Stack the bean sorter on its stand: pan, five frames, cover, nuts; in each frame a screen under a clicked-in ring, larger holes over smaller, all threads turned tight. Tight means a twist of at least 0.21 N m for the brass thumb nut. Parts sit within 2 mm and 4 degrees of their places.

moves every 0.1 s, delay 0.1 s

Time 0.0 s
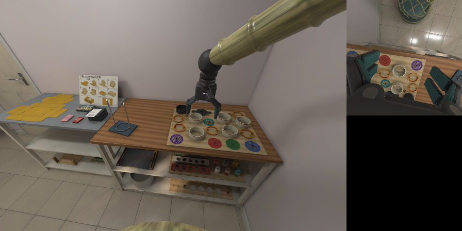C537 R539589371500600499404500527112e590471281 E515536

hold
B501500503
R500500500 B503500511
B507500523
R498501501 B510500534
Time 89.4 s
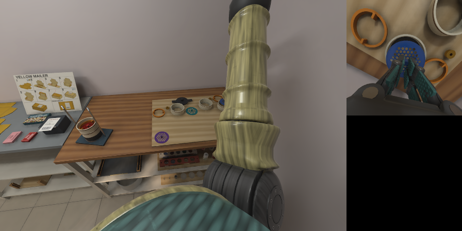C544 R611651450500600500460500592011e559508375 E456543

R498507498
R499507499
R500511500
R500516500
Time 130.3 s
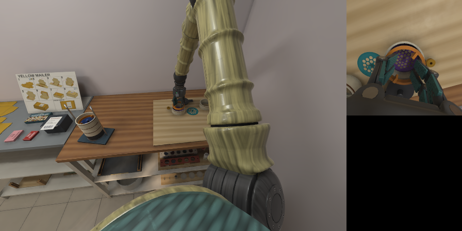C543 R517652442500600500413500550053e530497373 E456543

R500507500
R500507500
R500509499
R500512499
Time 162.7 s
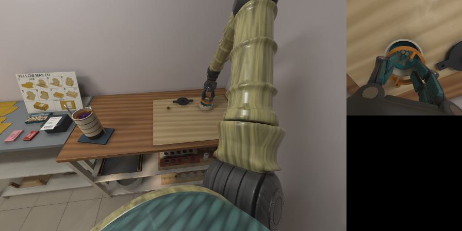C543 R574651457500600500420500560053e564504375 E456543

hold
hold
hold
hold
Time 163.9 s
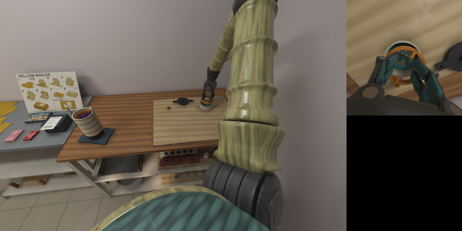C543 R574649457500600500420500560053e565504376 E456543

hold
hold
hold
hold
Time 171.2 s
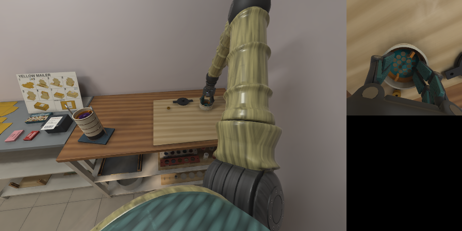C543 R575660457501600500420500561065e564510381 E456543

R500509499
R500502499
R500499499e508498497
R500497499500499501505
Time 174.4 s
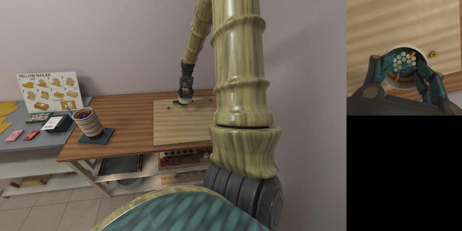C543 R523632441500600500412500547067e534485361 E456543

R448487485500495500500
R448486483500496500500
R448487484500496500500
R451489487500496501500
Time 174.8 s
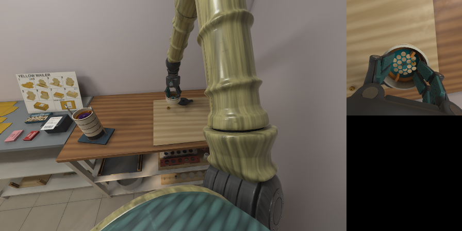C543 R500627436501600500409501541067e521481356 E456543

R450489488500495501500
R449488486500495500500e478497488
R448487484500496500500e478497488
R449488485500496501500e476498488
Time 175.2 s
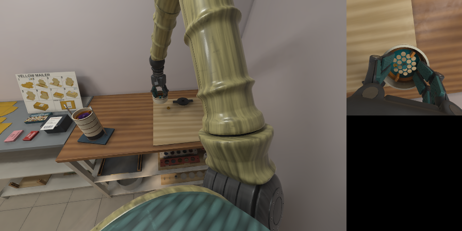C543 R478622430501600501406500535067e510479350 E456543

R450488486499495501500e476499488
R450489487499495500500e476500488
R449488486500496500500
R449488485500496501500
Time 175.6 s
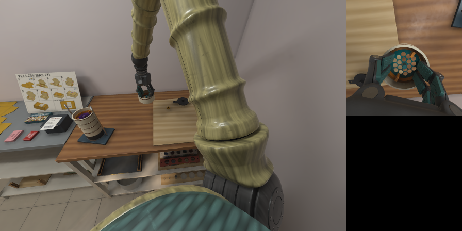C543 R455618424501600500404501528067e498479344 E456543

R449488485500495501500
R450489486500495500500
R449489487500496500500
R448488487500496501500
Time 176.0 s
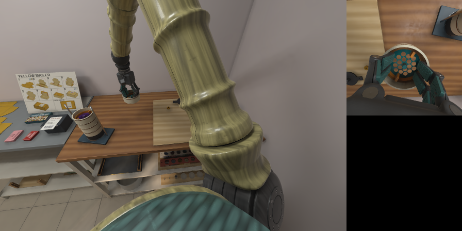C543 R433613418501600500402501521067e487481339 E456543

R450488487500496501500
R450489488500496501500
R448491491500496500500
R447493495500497500500
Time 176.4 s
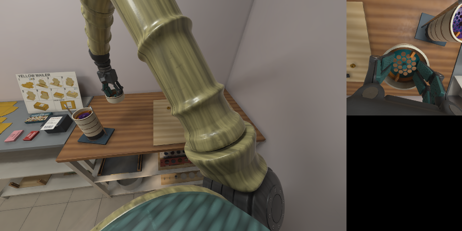C543 R410608413501600500401501515067e475486335 E456543

R446495497500498501500
R448497497
R452498494
R462500479
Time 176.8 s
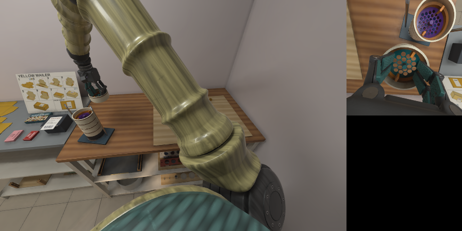C543 R387607411500600500401500513067e463495335 E456543

R475501463
R487500454e495488474
R492499453e498485474
R495500462500499500500
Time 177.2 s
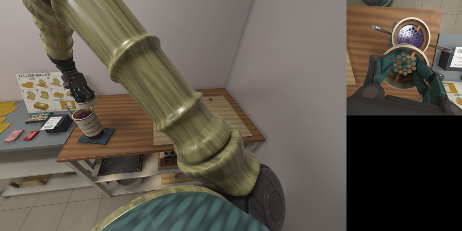C543 R379607394500600500401500514067e459492324 E456543

R496501472
R498501484
hold
hold
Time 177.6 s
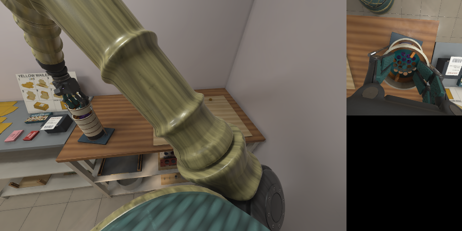C543 R378608386500600500401500513067e459489319 E456543

hold
hold
hold
hold
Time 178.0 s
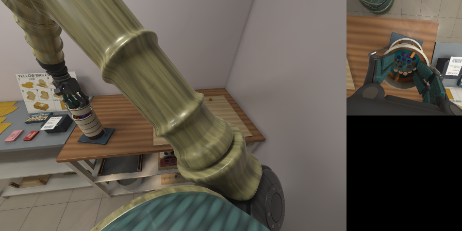C543 R378608386500600500401500513067e459489319 E456543

hold
R499501494
R498504488
R499505490
R500506496
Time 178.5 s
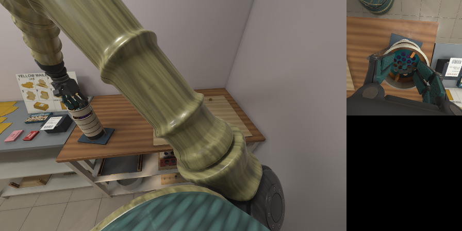C543 R378609383500600500401500513067e458489318 E456543

R500507500
R500506500
R500504499
R500503499
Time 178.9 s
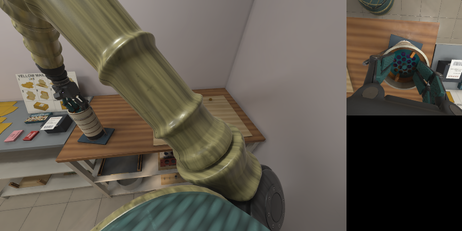C543 R378612382500600500401500513067e457490318 E456543

hold
hold
R500499500500500500490
R500499499500500500490
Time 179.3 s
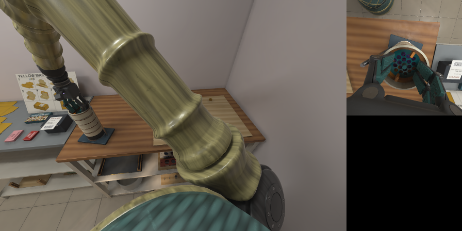C543 R378613382500600500401500513067e457490318 E456543

R500499499500500500490
hold
hold
R500500500
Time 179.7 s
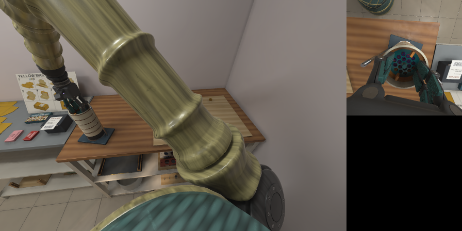C543 R378613382500600500401500513059e457490318 E456543

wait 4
R500501500
hold
hold
hold
R500486500500500500494
R501472503
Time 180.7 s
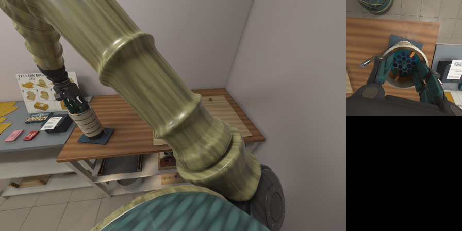C543 R378612382500600500401500513059e458490318 E456543

R503470515500500500496
R505478529
R506489544
R508497553
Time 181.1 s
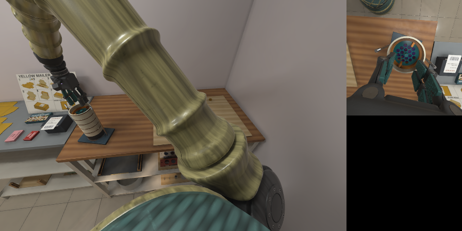C543 R379601392500600500401500513052e461489324 E456543

R515500552
R525500545
R538501526
R549502509
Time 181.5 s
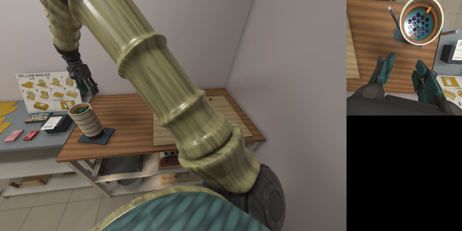C543 R388601412500600499401500513052e467492335 E456543

R554504503
R554508507
R552513514
R549516518
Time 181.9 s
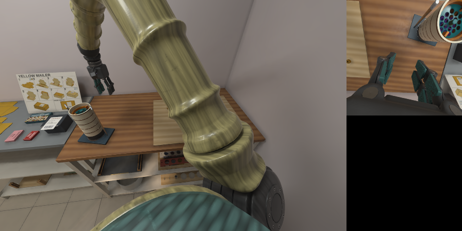C543 R411604416500600500401500513052e480484337 E456543

R548517521
R547517523500500500497e525501521
R545518524e525503522
R546519525e524504521
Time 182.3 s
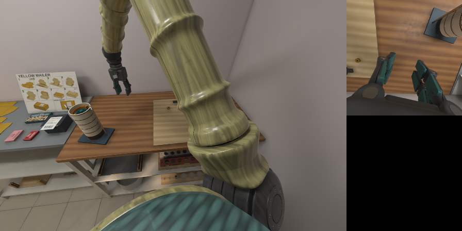C543 R432612425499600500401499513049e491484346 E456543

R546518524e523505520
R546518524e523506521
R546518524e523508521
R546519524e524509520
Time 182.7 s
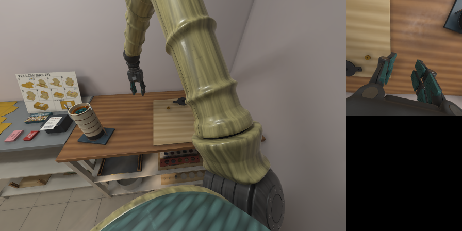C543 R453620436499600499401499513049e502487356 E456543

R546519524e524510520
R546518524e525510520
R546518524e525512520
R546518524501500499497e525513520
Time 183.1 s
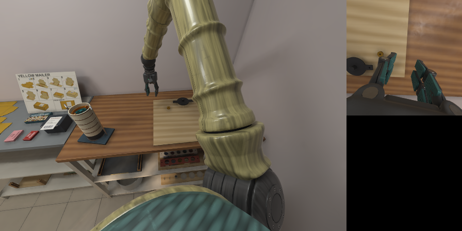C543 R473628446499600499401499513049e513492365 E456543

R546518524
R545518524
R546518524
R545517524
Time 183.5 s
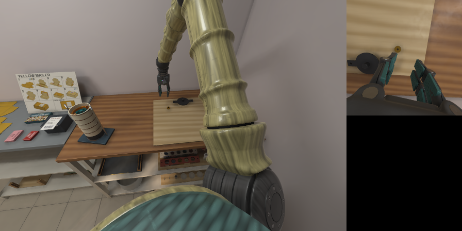C543 R494637457500600499401500513046e525499374 E456543

R545518524
R546519524
R545518523
R544517523
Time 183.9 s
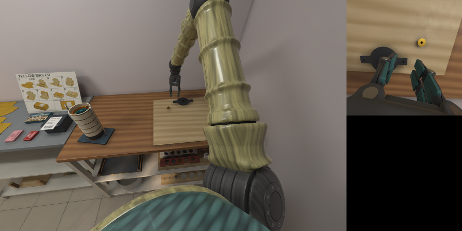C543 R514645468500600499401500513046e536508381 E456543

R537516519
R527514514
R514507507
hold
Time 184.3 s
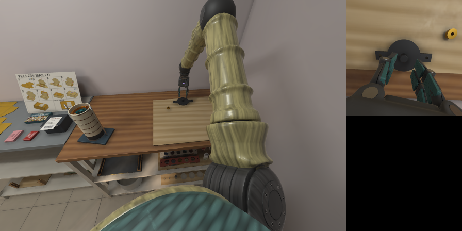C543 R529652475500600499401500513046e543515385 E456543

hold
hold
hold
hold
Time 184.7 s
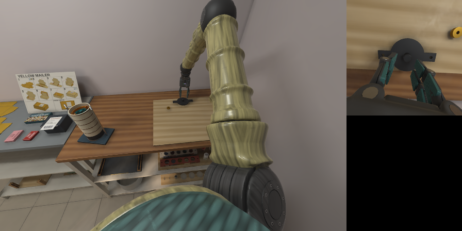C543 R529651476500600500401500513046e543515385 E456543

R499511501
R496520501
R496522501e501516508
R498518500e503513506
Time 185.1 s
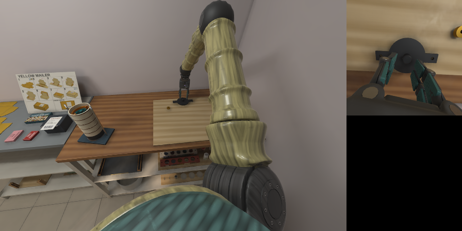C543 R528657476500600500401500513046e543520388 E456543

R500509499e501506503
R500502498e500501501
hold
hold
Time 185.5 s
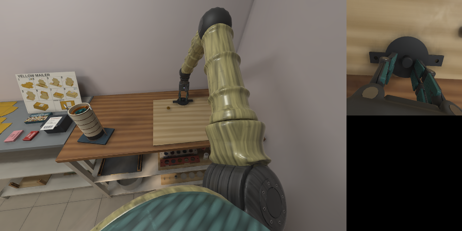C543 R528662476500600500401500513046e543521389 E456543

R500498500500500500460
R500499500500500500460
R500500499500500500460
R499499499500500500475
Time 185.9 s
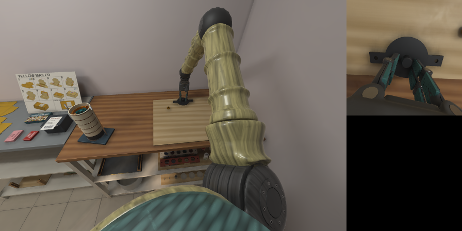C543 R528661476500600500401500513023e543521389 E456543

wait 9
R499498499
hold
hold
R500499499
R500497499
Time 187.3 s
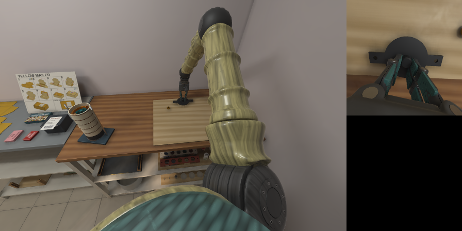C543 R528661476500600500401500513023e543521389 E456543

R499485498
R495471496
R484463489500501500500
R473462482
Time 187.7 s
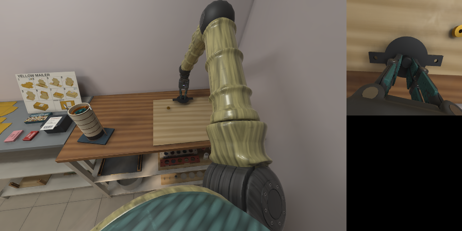C543 R525651474500600500401500513023e541514384 E456543

R463467476500502500500
R458473473
R458476472499502499500
R458477473499503500500
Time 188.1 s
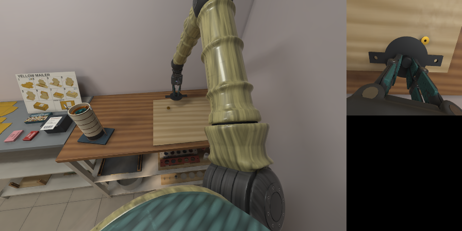C543 R508639464500600501401500516023e531501376 E456543

R459478474499503500500
R460478474499502500500
R458477473500502500500
R457476473500502500500
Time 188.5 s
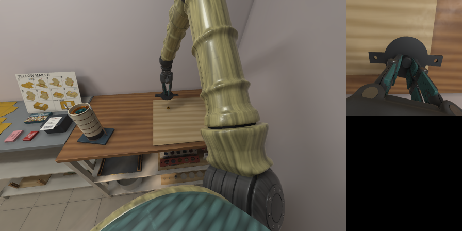C543 R490629452500600500402500520023e519491366 E456543

R458476473500502500500e480483478
R459477473499502500500e481484478
R459477474499502501500
R458477474499502501500
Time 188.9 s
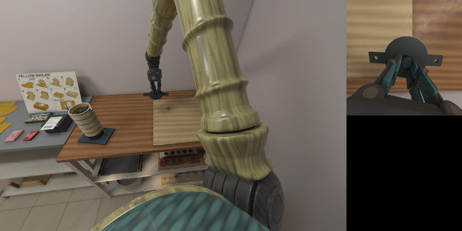C543 R472619441500600500403500523023e510484356 E456543

R458477473500502500500
R459476473500503500500
R458476473
R459477474499502500500
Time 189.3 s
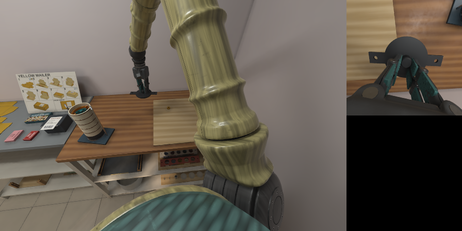C543 R453609429500600500404500526023e499479344 E456543

R459478474499502500500
R458478474500502500500
R457478474500502500500
R457481473500503500500
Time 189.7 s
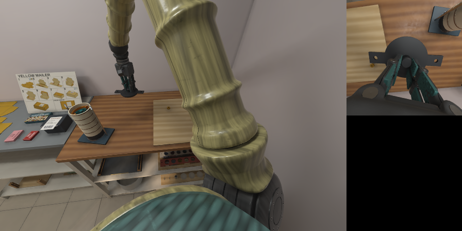C543 R434600418501600500404500530023e489476333 E456543

R456485475e481500481
R454488476499502501500
R452491477499502501500
R452494477
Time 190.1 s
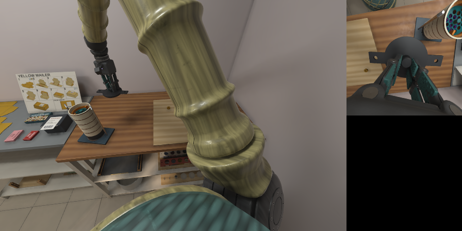C543 R414594407500600500406500533023e479477325 E456543

R450497477500501500500
R451499478500502500500
R451502479
R454504480500501501500
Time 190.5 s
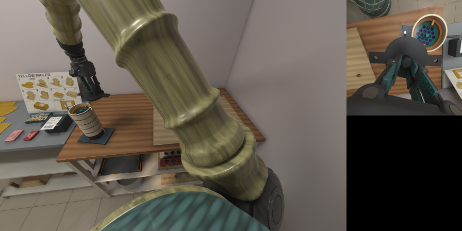C543 R392594398501600500406501535023e466483319 E456543

R462506483
R472507487
R486504494
R496501499
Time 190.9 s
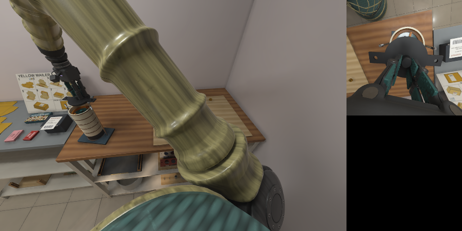C543 R380597392501600500406501535023e459488317 E456543

hold
hold
hold
hold
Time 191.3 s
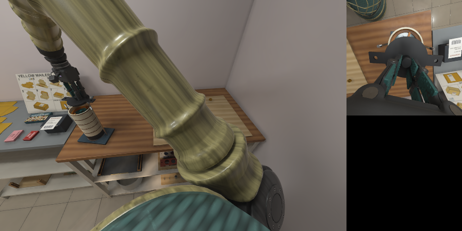C543 R380596393500600500406500535023e459488317 E456543

hold
R501500500
hold
hold
